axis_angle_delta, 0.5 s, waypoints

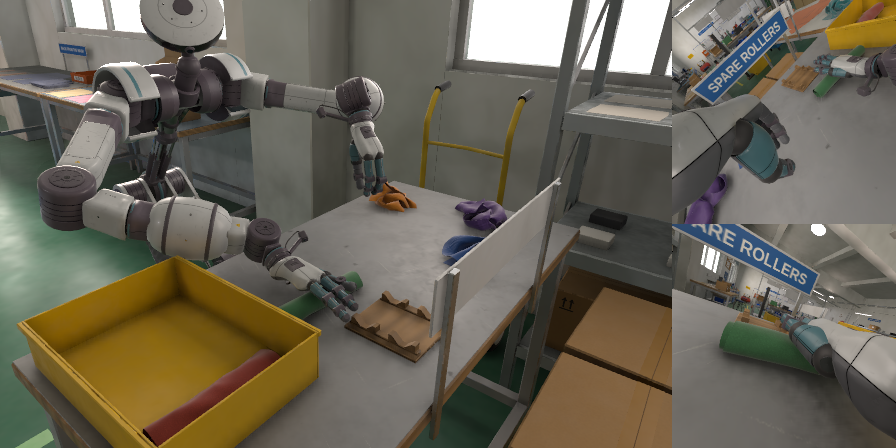R 952 -272 817, 54 4 -84, 80 -34 50, 36, tips 73 127 92, 38 177 119, 6 190 125. L 806 58 1004, 0 0 -100, -91 42 0, 30, tips 21 -33 153, 29 -83 155, 6 -83 155. Base. Camera 1516 -961 1465, -56 71 -42, 78 62 1

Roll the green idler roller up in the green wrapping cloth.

right position: 0.1 0.1 1.1; rotation: -0.99 -0.06 -0.12 0.4; gripper: 3.5; thumb: -0.1 0.1 0.0; index: 0.0 0.0 0.0; middle: 0.0 0.0 0.0
left position: 0.1 0.0 -0.1; rotation: -0.20 0.98 0.04 0.1; gripper: 3.0; thumb: 0.0 0.0 0.0; index: 0.0 0.0 0.0; middle: 0.0 0.0 0.0
base: 0.0 0.0 0.0
